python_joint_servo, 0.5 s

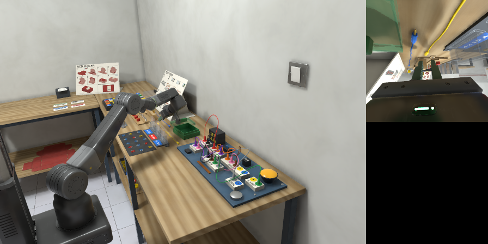R joints -27 68 22 51 79 97, 695 472 854, -19 76 -62, -97 -25 0, 20. Torso joints 314. Base. Camera 52 -1012 1483, 44 81 -38, 87 -49 -6
arm.servo_j([-0.474, 1.193, 0.392, 0.894, 1.386, 1.698])
arm.gripper.move(0.020)
torso.move(0.314)
base.move(0.000, 0.000, 0.000)

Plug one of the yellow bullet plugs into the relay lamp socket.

arm.servo_j([-0.492, 1.257, 0.364, 0.954, 1.363, 1.656])
arm.gripper.move(0.029)
